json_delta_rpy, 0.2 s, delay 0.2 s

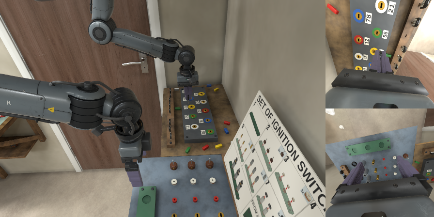R 90 -236 185, 0 0 -100, 0 100 0, 94. L 262 239 93, 0 0 -100, -100 0 0, 6. Base. Camera 211 -603 652, -8 80 -59, 99 2 -10

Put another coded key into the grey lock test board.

{"left": {"position": {"x": 2.4, "y": -3.9, "z": -20.7}, "grip": 0.00}}
